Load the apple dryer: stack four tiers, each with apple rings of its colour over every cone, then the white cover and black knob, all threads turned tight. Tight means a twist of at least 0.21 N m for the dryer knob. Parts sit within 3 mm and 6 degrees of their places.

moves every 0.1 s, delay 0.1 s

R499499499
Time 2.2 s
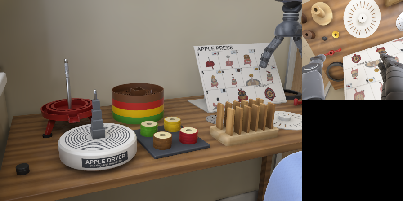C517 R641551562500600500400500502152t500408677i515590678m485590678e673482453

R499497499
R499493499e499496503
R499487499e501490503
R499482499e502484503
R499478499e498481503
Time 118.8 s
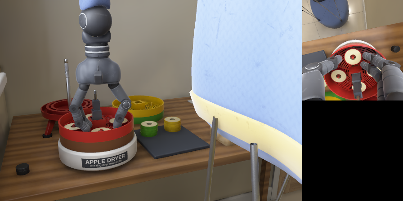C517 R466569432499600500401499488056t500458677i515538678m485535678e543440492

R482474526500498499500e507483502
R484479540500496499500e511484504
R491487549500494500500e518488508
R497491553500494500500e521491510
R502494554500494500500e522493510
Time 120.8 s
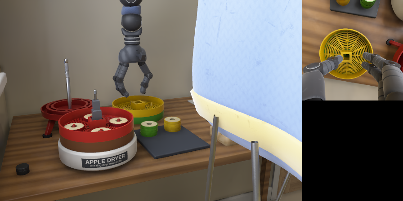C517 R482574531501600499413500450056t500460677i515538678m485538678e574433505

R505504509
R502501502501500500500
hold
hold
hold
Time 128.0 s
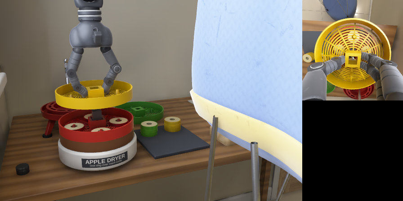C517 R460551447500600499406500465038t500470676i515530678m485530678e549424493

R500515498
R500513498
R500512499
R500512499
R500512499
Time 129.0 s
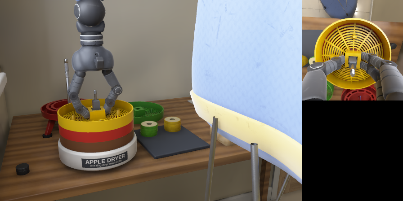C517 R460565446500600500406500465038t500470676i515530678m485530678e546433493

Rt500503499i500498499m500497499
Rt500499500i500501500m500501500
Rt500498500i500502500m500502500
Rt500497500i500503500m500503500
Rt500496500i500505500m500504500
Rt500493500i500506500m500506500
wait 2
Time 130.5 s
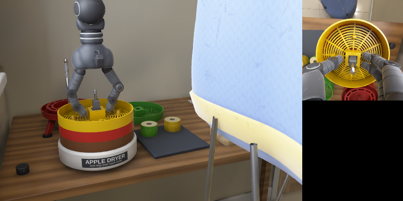C517 R460562447500600499406500465055t500460677i515538678m485538678e547432493

R497466520499503500500e512479502
R505469531498507499500e523483508
R516478539498510499500e533491514
R527490542498511499500e540500518
R535499539498512500500e544506519
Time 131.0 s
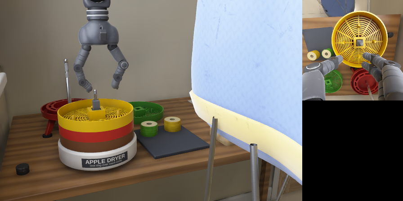C517 R464549461500600497403499475055t500460677i515538678m485538678e557423496

R540507534498512500500e547510519
R541511529498512499500e545512517
R542517525498512499500e544514515
R543520523498511500500
R543523521498511500500
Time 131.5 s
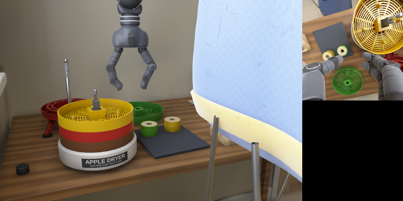C517 R485555478499600493400499497055t500460677i515538678m485538678e581427506

R543524518498512500500
R543528515498512500500e543523508
R542528513498511500500e543521506
R539527509498510500500e539520504
R534525507498508500500
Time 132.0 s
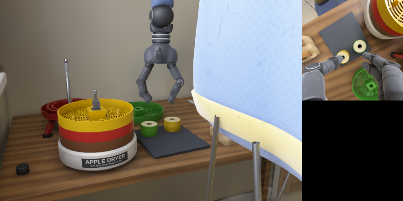C517 R508569487497599489402499518055t500460677i515538678m485538678e606438511

R524518504499505500500
R516513502
R506504500
hold
hold
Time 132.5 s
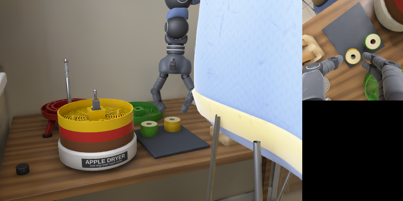C517 R518577489496599488403499524055t500460677i515538678m485538678e617444512

R500499499
hold
hold
hold
R500505499t500496500i500504500m500504500
R500512500
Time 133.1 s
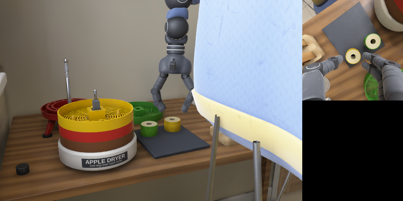C517 R518577489496599488403499524055t500460677i515538678m485538678e618444512

R500517501t500496500i500504500m500504500
R500517500
R500515499e496508500
R500512498e498507501
R499506499
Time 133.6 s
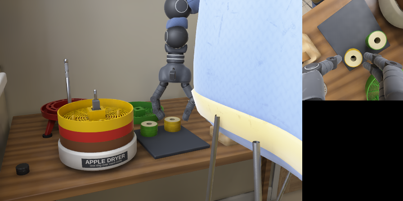C517 R518585490497599488403500524063t500456677i515542678m485542678e616449512

hold
hold
hold
Rt500504500i500496500m500496500
Rt500505500i500495500m500495500
Rt500505500
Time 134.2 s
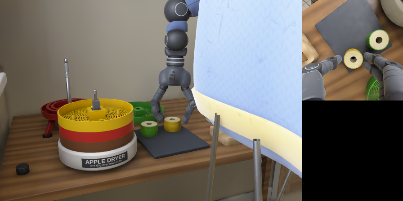C517 R518587490496599488403499524060t500458677i515541678m485541678e616450512

Rt500505500i500495500m500495500
Rt500505500i500495500m500495500
Rt500505500m500495500
Rt500499500i500501500m500499500
Rt500503499i500498500m500499500
R500498498t500505498i500497499m500498499
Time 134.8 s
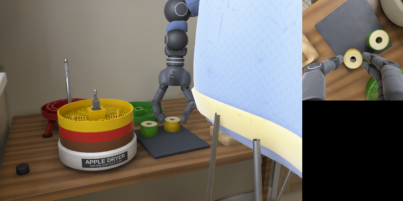C517 R518587490496599488403499524051t500462677i515537678m485535678e616450512

R500490498
R500479496501500500500t500504499m500497499
R498468486501498500500
R497463474501496500500i500496500e498477499
R493462465502495499500
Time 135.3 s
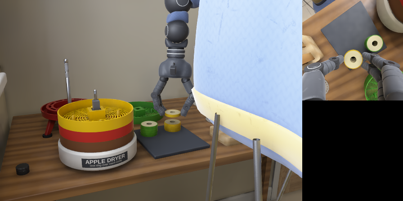C517 R518578486496599489402499522049t500464676i515536678m485535678e617446512

R489465459502494499500
R485469455502494499500
R482473454502493499500e466484496
R477476454502493499500e459484495
R473480454502493499500e453487493
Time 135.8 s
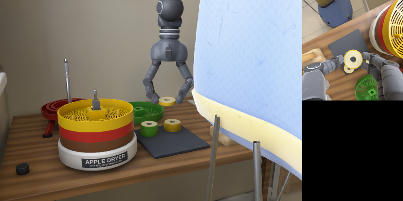C517 R510562465498600493401499511049t500464676i515536678m485535678e605434510

R468483456502494500500e452490492
R465487458502494500500e448493489
R461490461502493500500e445495486
R458493464501493500500e444498483
R455497468501493500500e445501481
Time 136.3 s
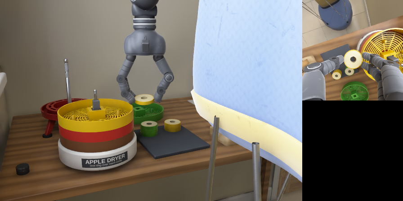C517 R492555443499600497400499499049t500464676i515536678m485535678e577428505

R453500472502494500500e447502480
R454503477502495501500e453503480
R458504482502496501500
R469504489501497501500
R481503494
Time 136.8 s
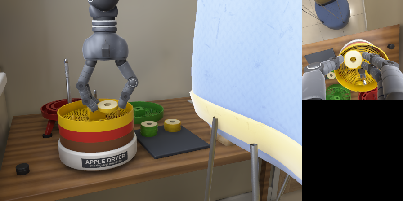C517 R469556432500600500401500489049t500464676i515536678m485535678e550428494

R491501498
hold
hold
hold
hold
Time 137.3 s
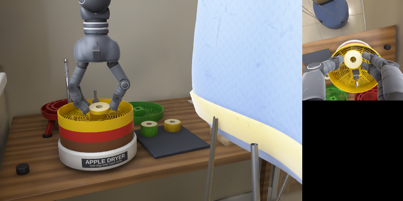C517 R466557431499600500401499489049t500464676i515536678m485535678e546430492

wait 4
R501500499
hold
hold
hold
R500507499
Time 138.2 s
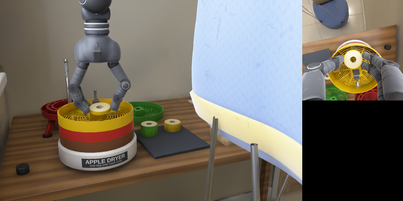C517 R466557431499600500401499489049t500464676i515536678m485535678e546430492

R500516499501500499500
R500521499
R500518498
R500511498
hold
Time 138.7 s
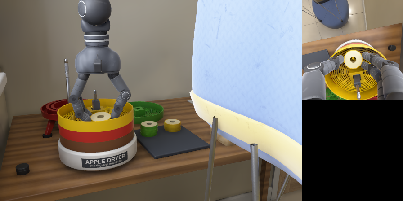C517 R466565431500600500401500489049t500464676i515536678m485535678e544436492

hold
hold
hold
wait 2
Rt500502500i500498499m500499500
Rt500500499i500499500m500499500
